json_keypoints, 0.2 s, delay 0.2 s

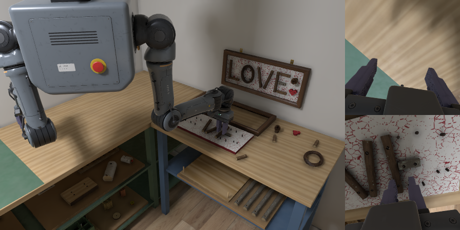R 263 -551 55, 0 0 -100, -73 -68 0, 24. L 286 390 130, 0 0 -100, -14 -99 0, 94. Base. Camera -892 -227 869, 85 -5 -52, -7 -100 -2
{"right": {"points": [262.9, -551.2, 175.4, 278.9, -536.6, 55.4, 246.9, -566.3, 55.4]}, "left": {"points": [285.7, 389.9, 249.7, 278.3, 333.6, 129.6, 294.1, 446.5, 129.8]}, "base": [0.0, 0.0, 0.000]}

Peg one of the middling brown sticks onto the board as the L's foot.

{"right": {"points": [187.5, -581.6, 185.5, 215.1, -565.4, 65.5, 160.3, -598.4, 65.5]}, "left": {"points": [285.2, 389.9, 249.5, 277.7, 333.6, 129.4, 293.5, 446.5, 129.6]}}
